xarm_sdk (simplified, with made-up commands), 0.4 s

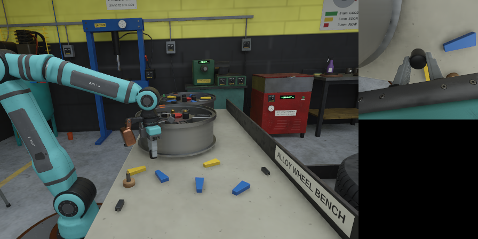R 243 -301 64, 0 0 -100, -56 -83 0, 31. Base. Camera -382 -809 435, 82 49 -28, 51 -86 -3
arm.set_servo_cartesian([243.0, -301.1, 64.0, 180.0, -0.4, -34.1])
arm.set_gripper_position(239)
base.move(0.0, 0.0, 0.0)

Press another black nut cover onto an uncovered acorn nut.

arm.set_servo_cartesian([258.2, -308.1, 158.2, 179.9, -0.3, -28.4])
arm.set_gripper_position(162)
